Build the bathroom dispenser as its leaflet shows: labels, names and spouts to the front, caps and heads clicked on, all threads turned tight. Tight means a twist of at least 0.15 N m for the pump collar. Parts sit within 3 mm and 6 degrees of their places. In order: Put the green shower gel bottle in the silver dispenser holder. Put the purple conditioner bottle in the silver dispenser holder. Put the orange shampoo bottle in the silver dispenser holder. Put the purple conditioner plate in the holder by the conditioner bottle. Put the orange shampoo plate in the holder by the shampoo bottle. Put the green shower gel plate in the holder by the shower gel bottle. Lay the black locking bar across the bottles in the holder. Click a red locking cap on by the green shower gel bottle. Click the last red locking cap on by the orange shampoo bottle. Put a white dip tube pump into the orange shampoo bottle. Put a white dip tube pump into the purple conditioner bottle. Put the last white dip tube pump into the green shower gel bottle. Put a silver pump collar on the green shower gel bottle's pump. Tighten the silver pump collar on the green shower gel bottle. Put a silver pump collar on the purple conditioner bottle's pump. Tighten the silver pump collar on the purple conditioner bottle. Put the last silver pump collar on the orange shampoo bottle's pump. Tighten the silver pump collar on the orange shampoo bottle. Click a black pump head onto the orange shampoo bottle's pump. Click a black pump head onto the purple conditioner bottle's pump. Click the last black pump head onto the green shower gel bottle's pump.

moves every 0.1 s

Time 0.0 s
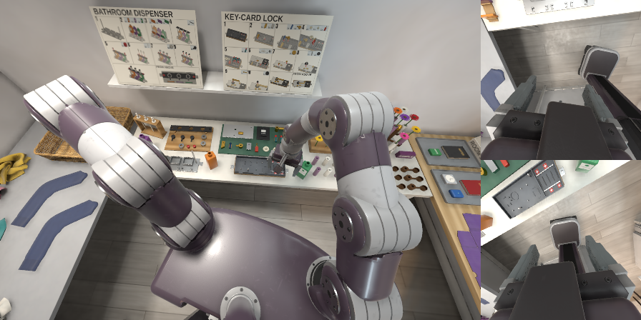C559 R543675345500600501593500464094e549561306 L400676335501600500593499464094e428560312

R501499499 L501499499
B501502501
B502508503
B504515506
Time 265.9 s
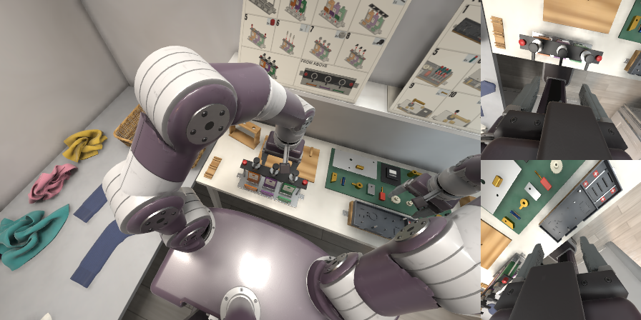C559 R632651301500600501560501420074e594544273 L530635327500600499594500465079e486537293

done
